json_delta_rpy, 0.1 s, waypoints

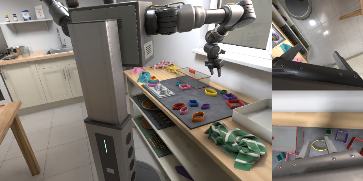R 542 -492 160, 35 -21 -91, -52 -85 -1, 45. L 379 507 500, 0 0 -100, 0 100 0, 110. Base. Camera -730 -452 589, 83 38 -40, 39 -92 -8

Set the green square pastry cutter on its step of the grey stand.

{"right": {"position": {"x": -1.8, "y": -28.7, "z": -15.4}, "rotation": {"roll": 0.0, "pitch": -0.1, "yaw": -1.2}}, "left": {"position": {"x": -0.4, "y": 0.3, "z": -0.3}}, "base": {"forward": 0.5, "left": 0.0, "turn_left": 0.0}}
